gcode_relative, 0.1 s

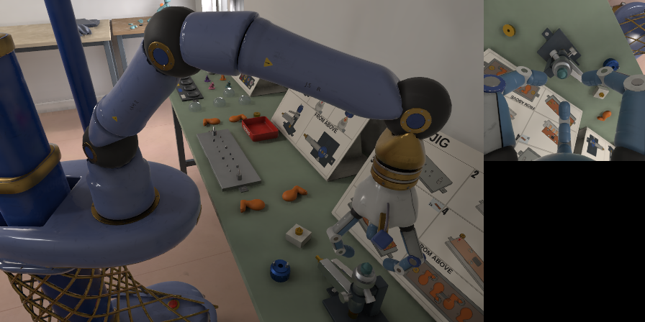R 564 -225 182, -2 0 -100, -66 76 1, 51, tips 0 -33 134, 29 17 135, -29 17 134. Base. Camera 391 -610 605, -6 83 -55, 100 7 -1

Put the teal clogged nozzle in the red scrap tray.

G91 G1 X0.4 Y-0.1 Z-0.8 A0.0 B0.0 C0.0 S51.4
